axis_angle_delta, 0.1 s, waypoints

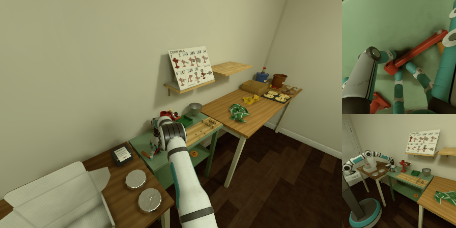R 730 -195 8, 2 3 -100, 94 34 3, 29, tips 0 -23 147, 112 -36 130, 14 18 146, -14 18 146, -109 -35 133. Base. Head -32 32. Camera 20 138 821, 71 -45 -53, -54 -84 0

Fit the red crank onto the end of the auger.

position: -0.6 1.3 0.4; rotation: -0.60 0.61 -0.52 2.5; gripper: 3.0; index: 0.0 0.0 0.0; middle: 0.0 0.1 0.0; ring: 0.0 0.0 0.0; little: -0.4 -0.1 -0.4
base: 0.0 0.0 0.0
head: 0.3 0.1
